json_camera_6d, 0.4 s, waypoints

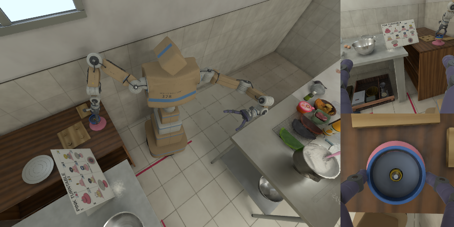R -622 38 1260, -37 64 68, -55 -73 40, 77, tips 0 -49 146, 0 45 146. L 410 45 1027, -94 29 -18, -34 -79 51, 126, tips 0 75 146, 0 -74 147. Base. Camera 1235, 7 -52 -85
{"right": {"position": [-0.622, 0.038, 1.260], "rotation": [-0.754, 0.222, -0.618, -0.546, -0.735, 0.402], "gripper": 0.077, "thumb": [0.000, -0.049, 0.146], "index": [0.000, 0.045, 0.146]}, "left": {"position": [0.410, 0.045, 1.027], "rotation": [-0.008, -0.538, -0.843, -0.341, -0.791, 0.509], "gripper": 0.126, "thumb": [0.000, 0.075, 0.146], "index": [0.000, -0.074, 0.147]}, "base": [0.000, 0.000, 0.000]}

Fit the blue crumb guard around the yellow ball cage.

{"right": {"position": [-0.623, 0.046, 1.273], "rotation": [-0.754, 0.221, -0.619, -0.546, -0.735, 0.403], "gripper": 0.062, "thumb": [0.000, -0.035, 0.145], "index": [0.000, 0.027, 0.144]}, "left": {"position": [0.410, 0.044, 1.027], "rotation": [-0.009, -0.539, -0.842, -0.341, -0.790, 0.509], "gripper": 0.126, "thumb": [0.000, 0.075, 0.146], "index": [0.000, -0.074, 0.147]}, "base": [0.000, 0.000, 0.000]}
